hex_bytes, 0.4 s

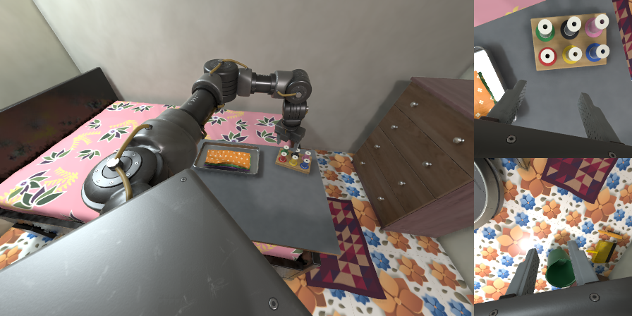R 516 498 -73, 11 99 6, 88 -12 46, 40. L 227 485 533, 15 97 17, 75 0 -66, 70. Base. Head 50 47. Camera 1396, 0 73 68, 100 0 0

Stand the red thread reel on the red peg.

done
